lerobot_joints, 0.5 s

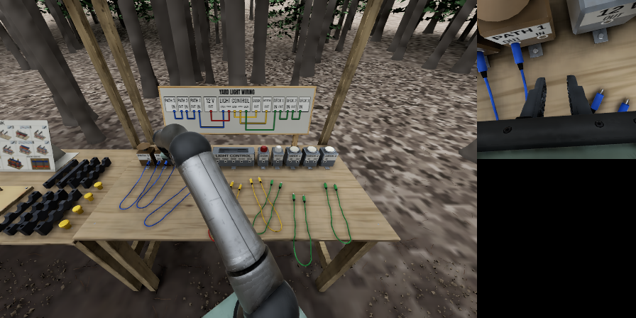R joints -4 48 -1 69 -18 49 55, 745 -9 77, 27 -22 -94, -65 -76 -1, 26. Torso joints 482. Head -33 39. Camera 5 104 665, 65 -42 -63, -54 -84 0
{"j1.pos": -3.9, "j2.pos": 48.1, "j3.pos": -0.5, "j4.pos": 69.3, "j5.pos": -18.2, "j6.pos": 48.6, "j7.pos": 54.5, "grip.pos": 24, "t1.pos": 482.5, "pan.pos": -32.8, "tilt.pos": 38.9}

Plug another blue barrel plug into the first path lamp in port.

{"j1.pos": -4.7, "j2.pos": 38.2, "j3.pos": -4.6, "j4.pos": 89.2, "j5.pos": -16.1, "j6.pos": 45.0, "j7.pos": 71.0, "grip.pos": 24, "t1.pos": 482.0, "pan.pos": -32.9, "tilt.pos": 38.9}
